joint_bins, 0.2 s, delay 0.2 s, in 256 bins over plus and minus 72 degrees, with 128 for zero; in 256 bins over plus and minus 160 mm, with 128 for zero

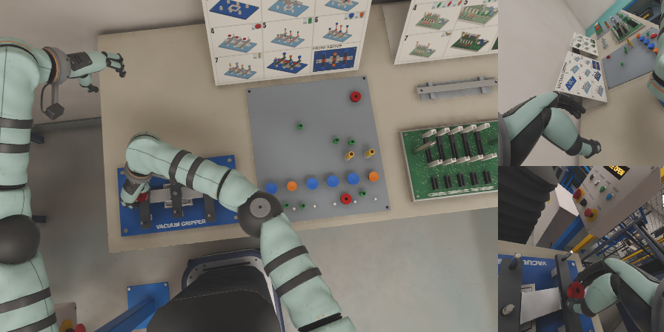R joints 82 3 -73 46 138 -85 -55, 440 141 69, 0 -1 -100, -61 79 0, 22, tips 12 22 104, 20 57 105, 5 57 105. L joints 91 31 -43 36 118 -95 -12, 662 124 296, 0 0 -100, -49 87 0, 50, tips 13 -8 105, 20 -71 106, 5 -71 106. Torso joints 300. Base. Camera 308 -125 1042, 17 -2 -99, -15 -99 0

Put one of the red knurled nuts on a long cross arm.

127 128 128 129 127 130 128 24 128 128 128 128 128 128 128 128 128 128 128 128 128 128 128 128 158 128 128 128 128 128 128 128 128 128 128 128 128 128
